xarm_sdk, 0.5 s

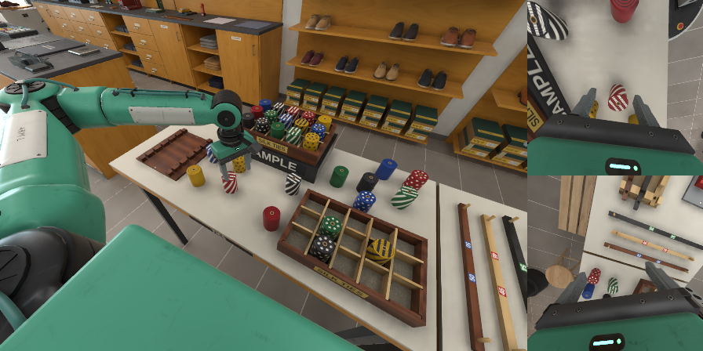R 703 -421 262, 0 1 -100, -92 -40 0, 110. L 468 293 119, 0 -1 -100, -89 46 -1, 70. Base. Camera 127 35 560, 61 29 -74, 43 -90 0
right.set_servo_cartesian([703.0, -421.1, 262.4, 180.0, 0.4, -66.5])
right.set_gripper_position(850)
left.set_servo_cartesian([468.2, 293.0, 119.5, -179.7, -0.5, -117.7])
left.set_gripper_position(538)
base.move(0.0, 0.0, 0.0)

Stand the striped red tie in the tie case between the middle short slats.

right.set_servo_cartesian([703.5, -421.2, 262.4, 180.0, 0.3, -66.5])
left.set_servo_cartesian([473.1, 335.5, 97.2, -179.8, -0.2, -117.7])
base.move(-0.2, 0.2, 0.0)
